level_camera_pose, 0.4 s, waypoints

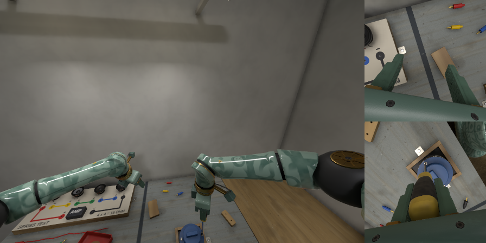R 82 487 318, 3 100 0, -28 1 -96, 29. L -233 507 471, 13 90 41, 94 2 -35, 66. Base. Camera 687, 0 35 94, 100 0 0
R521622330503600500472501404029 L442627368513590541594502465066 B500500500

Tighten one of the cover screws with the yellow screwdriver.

R521622330501600499405501468000
